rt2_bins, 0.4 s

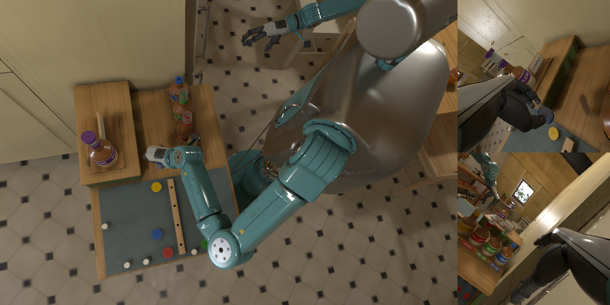R 354 -201 311, 33 34 -88, 62 63 48, 96, tips 15 -12 123, 21 106 124, 4 106 125. L 396 355 210, 0 0 -100, -95 -30 0, 25, tips 15 -26 124, 24 -65 126, 6 -67 125. Base. Camera 165 535 1194, 4 -33 -94, -83 -54 15

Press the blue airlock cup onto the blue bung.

0 128 128 128 128 128 128 0 128 128 128 128 128 128 128 128 128 172 68 149 128 128 101 229 128 128 128 128 128 128 128 128 128 128 128 128
